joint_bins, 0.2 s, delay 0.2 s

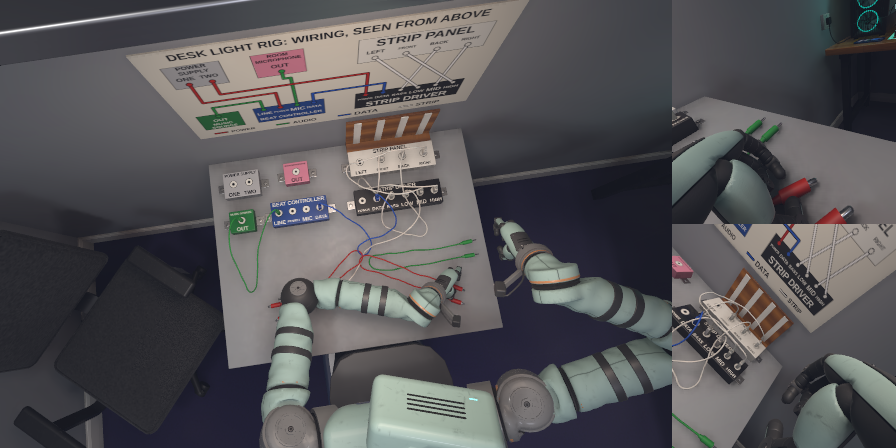R joints 98 103 -52 138 120 -96 93, 421 -261 254, 0 0 -100, 100 0 0, 11, tips 15 23 91, 15 56 92, 5 37 62. L joints 77 10 -77 106 49 -76 118, 337 -223 1, -25 -43 -87, -87 49 0, 12, tips 14 -22 91, 15 -57 92, 5 -37 62. Torso joints 162. Base. Camera 358 86 1150, 17 -1 -99, -15 -99 -2

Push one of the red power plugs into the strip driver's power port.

128 128 128 128 128 128 128 36 128 128 128 128 128 128 128 128 128 128 127 128 127 128 129 127 39 128 128 128 128 128 128 128 128 128 128 128 128 128
